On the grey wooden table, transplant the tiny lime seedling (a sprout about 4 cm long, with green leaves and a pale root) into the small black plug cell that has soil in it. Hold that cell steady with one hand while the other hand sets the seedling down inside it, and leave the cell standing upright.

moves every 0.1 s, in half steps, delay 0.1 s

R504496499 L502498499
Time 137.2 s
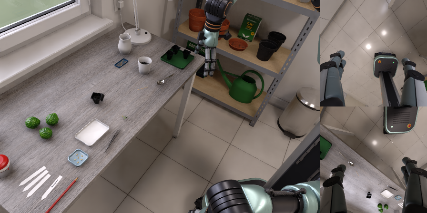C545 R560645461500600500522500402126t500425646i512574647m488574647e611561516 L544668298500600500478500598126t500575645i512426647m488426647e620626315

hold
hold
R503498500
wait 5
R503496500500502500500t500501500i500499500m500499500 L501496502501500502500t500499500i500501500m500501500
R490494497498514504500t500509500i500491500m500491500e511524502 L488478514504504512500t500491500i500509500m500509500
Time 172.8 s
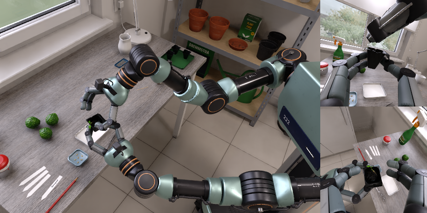C545 R465644375440574469442486580055t500464634i512536636m488536636e562646413 L468657376430483570572480567025t500522646i512479647m488480646e588659332

R507498502498506477500
R510498503499506478500t500500501
R507498502498504481500
Rt500499501
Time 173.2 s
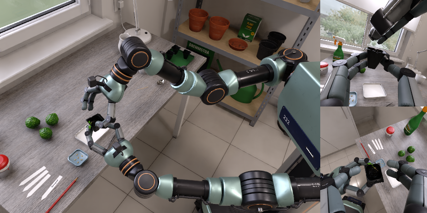C545 R466644376452583470443497582055t500463634i512536636m488536636e559636414 L468657376430483570572480567025t500522646i512479647m488480646e588659332

R504498502
hold
R504498499
hold
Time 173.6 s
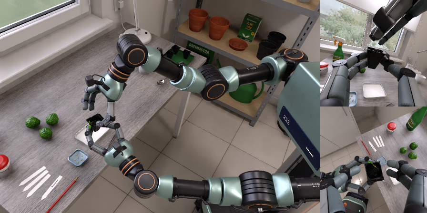C545 R466644376456585470444500583056t500463635i512536636m488536636e559633414 L468657376430483570572480567025t500522646i512479647m488480646e588659332

hold
hold
hold
hold
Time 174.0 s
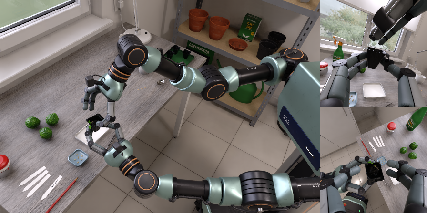C545 R466644376456585470444500583056t500463635i512536636m488536636e559633414 L468657376430483570572480567025t500522646i512479647m488480646e588659332

hold
hold
hold
hold
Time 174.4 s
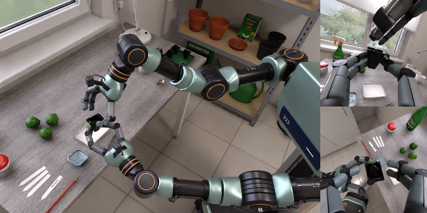C545 R466644376456585470444500583056t500463635i512536636m488536636e559633414 L468657376430483570572480567025t500522646i512479647m488480646e588659332

hold
hold
hold
hold
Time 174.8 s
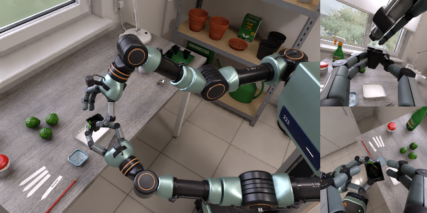C545 R466644376456585470444500583056t500463635i512536636m488536636e559633414 L468657376430483570572480567025t500522646i512479647m488480646e588659332

hold
hold
hold
hold
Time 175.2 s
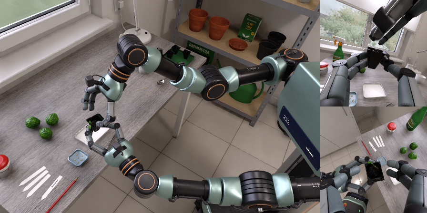C545 R466644376456585470444500583056t500463635i512536636m488536636e559633414 L468657376430483570572480567025t500522646i512479647m488480646e588659332

hold
hold
hold
hold
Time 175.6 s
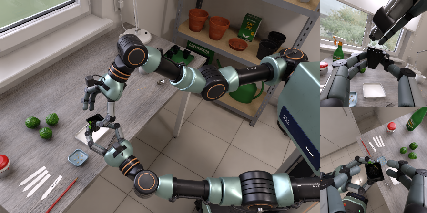C545 R466644376456585470444500583056t500463635i512536636m488536636e559633414 L468657376430483570572480567025t500522646i512479647m488480646e588659332

hold
hold
hold
hold
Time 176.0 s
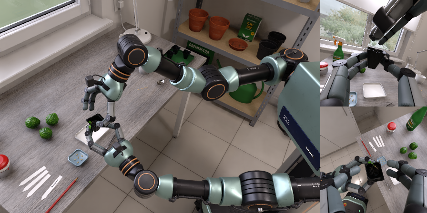C545 R466644376456585470444500583056t500463635i512536636m488536636e559633414 L468657376430483570572480567025t500522646i512479647m488480646e588659332

hold
hold
hold
hold
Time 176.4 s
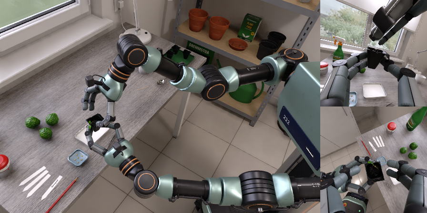C545 R466644376456585470444500583056t500463635i512536636m488536636e559633414 L468657376430483570572480567025t500522646i512479647m488480646e588659332

hold
hold
hold
hold
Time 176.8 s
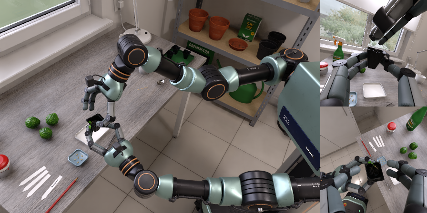C545 R466644376456585470444500583056t500463635i512536636m488536636e559633414 L468657376430483570572480567025t500522646i512479647m488480646e588659332

hold
hold
hold
hold
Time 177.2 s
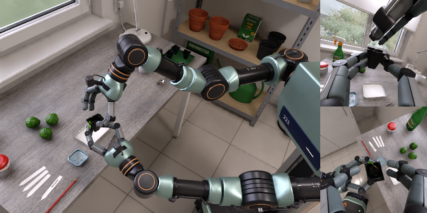C545 R466644376456585470444500583056t500463635i512536636m488536636e559633414 L468657376430483570572480567025t500522646i512479647m488480646e588659332

hold
hold
hold
hold
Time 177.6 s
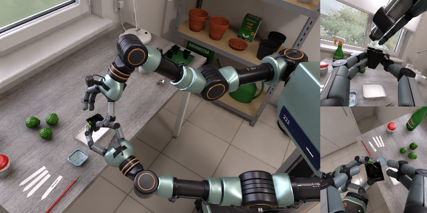C545 R466644376456585470444500583056t500463635i512536636m488536636e559633414 L468657376430483570572480567025t500522646i512479647m488480646e588659332

hold
R503518500
R503538500
R504542499
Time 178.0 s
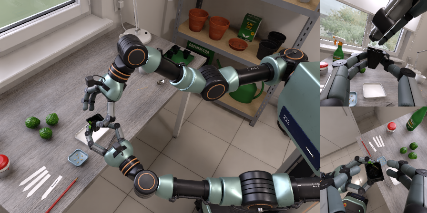C545 R466647376456585470444500583056t500463635i512536636m488536636e559636414 L468657376430483570572480567025t500522646i512479647m488480646e588659332

R504536499
R504528499
R504520499
R503510500
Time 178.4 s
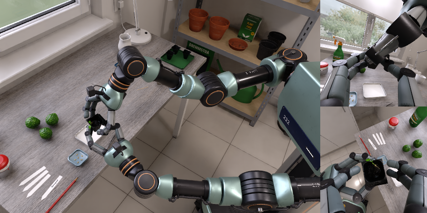C545 R466655376456585470444500583056t500463635i512536636m488536636e560641414 L468657376430483570572480567025t500522646i512479647m488480646e588659332

R503502500
hold
Rt500503497i500496495m500496495
Rt500513495i500488495m500488495
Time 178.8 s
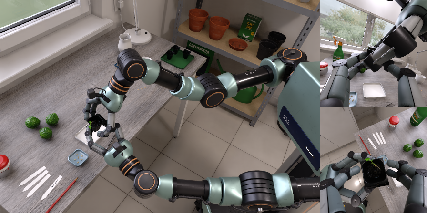C545 R466656376456585470444500583056t500463635i512536636m488536636e560642414 L468657376430483570572480567025t500522646i512479647m488480646e588659332

Rt500512495m500488496
Ri500490499m500490499
Ri500489499m500489499
Rt500503500i500494500m500495500
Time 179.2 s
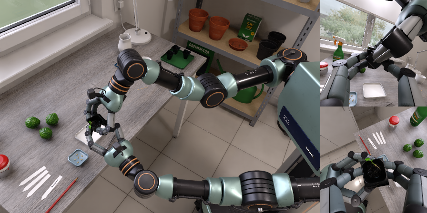C545 R466656376456585470444500583033t500474630i512524631m488524631e560642414 L468657376430483570572480567025t500522646i512479647m488480646e588659332

Rt500503500i500500499m500500499
Rt500505499i500500499m500501499
Rm500500499
hold
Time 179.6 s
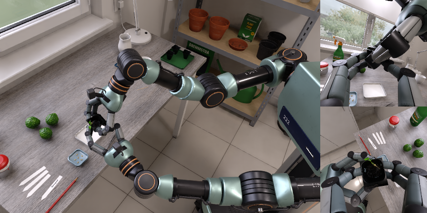C545 R466656376456585470444500583030t500476630i512523631m488522631e560642414 L468657376430483570572480567025t500522646i512479647m488480646e588659332

hold
hold
hold
hold
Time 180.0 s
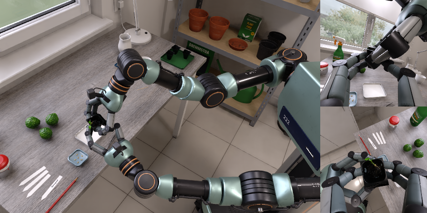C545 R466656376456585470444500583029t500477630i512523631m488522631e560642414 L468657376430483570572480567025t500522646i512479647m488480646e588659332

hold
hold
hold
hold
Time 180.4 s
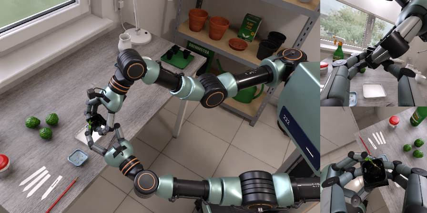C545 R466656376456585470444500583029t500477630i512523631m488522631e560642414 L468657376430483570572480567025t500522646i512479647m488480646e588659332

hold
hold
hold
hold
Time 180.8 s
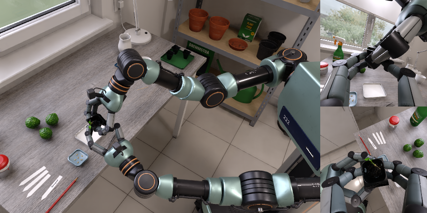C545 R466656376456585470444500583029t500477630i512523631m488522631e560642414 L468657376430483570572480567025t500522646i512479647m488480646e588659332

hold
hold
hold
hold
